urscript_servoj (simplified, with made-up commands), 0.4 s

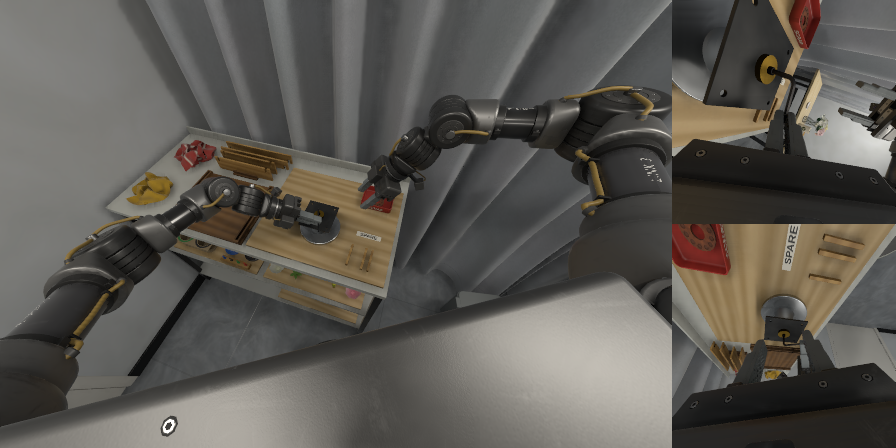R joints 88 48 -99 111 -50 -2 69, 525 -195 211, 18 46 -87, -98 16 -12, 50. L joints 58 17 -73 70 -51 21 -57, 526 -48 135, -17 -85 -49, -9 -48 87, 4. Torso joints 873. Head -13 56. Camera 119 -17 716, 54 -13 -83, -23 -97 0
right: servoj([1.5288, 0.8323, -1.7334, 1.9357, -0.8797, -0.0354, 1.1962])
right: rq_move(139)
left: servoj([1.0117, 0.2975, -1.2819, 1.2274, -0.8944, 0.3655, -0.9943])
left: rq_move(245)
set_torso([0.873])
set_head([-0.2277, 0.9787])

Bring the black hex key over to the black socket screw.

right: servoj([1.5293, 0.8288, -1.7334, 1.9332, -0.8808, -0.0348, 1.1976])
left: servoj([1.1079, 0.2345, -1.3934, 1.0414, -0.9745, 0.5608, -1.1464])
left: rq_move(255)
set_head([-0.2259, 0.9780])
